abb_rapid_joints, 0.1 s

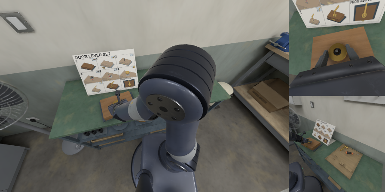R joints -64 25 119 -105 23 -52, 330 358 884, 61 39 -69, 54 -84 0, 58. Torso joints 428. Camera 12 158 1442, 57 3 -82, 6 -100 0
MoveAbsJ [-63.6,24.9,118.8,-104.6,22.7,-52.2], vmax, fine, tool0;
g_MoveTo 58.0;
Set_torso [428.0];

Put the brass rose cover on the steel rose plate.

MoveAbsJ [-63.6,25.7,118.9,-106.8,22.9,-49.8], vmax, fine, tool0;
g_MoveTo 48.3;
